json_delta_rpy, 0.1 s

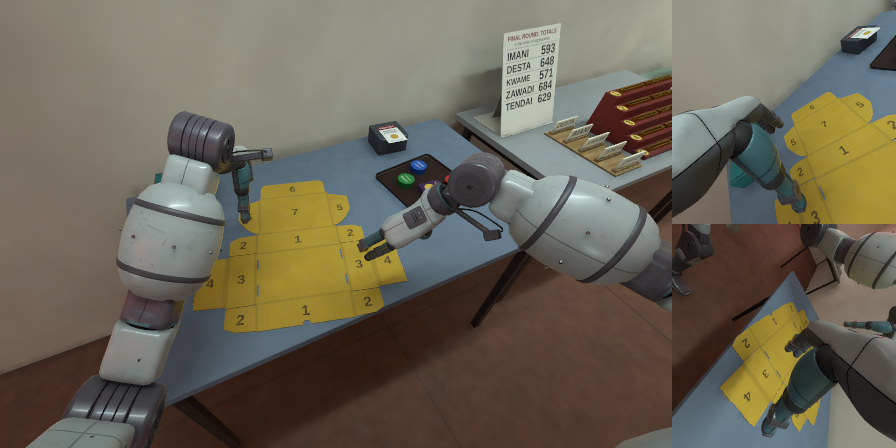R 588 -237 164, 46 -5 -89, -18 97 -14, 119, tips 21 -14 152, 30 130 154, 6 130 155. L 739 99 231, 0 0 -100, -100 0 0, 119, tips 21 14 152, 30 -130 154, 6 -130 154. Base. Head -10 47. Camera 133 -14 749, 67 -12 -73, -17 -98 0

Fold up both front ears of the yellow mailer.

{"right": {"position": {"x": -6.7, "y": 6.0, "z": 1.4}, "rotation": {"roll": 1.9, "pitch": 4.1, "yaw": -1.6}}}
